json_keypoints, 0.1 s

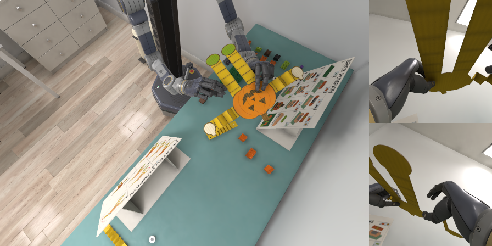R 650 -95 336, 79 60 -10, 22 -12 97, 41, tips 15 19 125, 24 74 126, 7 75 125, -10 40 66, -21 39 60. L 702 40 336, 88 -47 -10, -13 -4 -99, 0, tips 14 -41 124, 25 -50 125, 5 -53 125, -9 -41 58, -20 -38 54. Base. Camera 910 -362 920, -35 14 -93, 47 88 -4
{"right": {"points": [555.4, -167.5, 347.8, 643.7, -91.4, 306.4, 656.9, -98.9, 365.0], "thumb": [15.2, 18.8, 124.6], "index": [23.8, 74.1, 125.7], "middle": [6.7, 74.6, 125.1], "ring": [-9.6, 40.2, 65.6], "little": [-21.4, 39.3, 59.7]}, "left": {"points": [596.9, 96.3, 348.2, 700.7, 39.3, 326.5, 703.4, 40.1, 346.3], "thumb": [14.4, -41.5, 123.9], "index": [25.3, -49.6, 125.3], "middle": [4.8, -53.3, 125.0], "ring": [-9.5, -40.9, 57.7], "little": [-20.0, -38.1, 53.9]}, "base": [0.0, 0.0, 0.000]}

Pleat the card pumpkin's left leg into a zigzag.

{"right": {"points": [582.5, -140.9, 334.5, 672.5, -64.2, 301.7, 683.7, -73.4, 350.8], "thumb": [15.1, 23.8, 124.5], "index": [23.8, 68.1, 125.7], "middle": [6.7, 70.3, 125.1], "ring": [-9.6, 40.1, 65.6], "little": [-21.1, 39.3, 59.8]}, "left": {"points": [597.8, 97.0, 347.7, 701.6, 39.9, 326.0, 704.2, 40.7, 345.8], "thumb": [20.0, -72.9, 107.5], "index": [18.4, -33.3, 117.5], "middle": [5.3, -38.4, 115.8], "ring": [-9.7, -41.1, 57.2], "little": [-19.5, -38.5, 53.8]}, "base": [-0.1, 0.0, 0.000]}
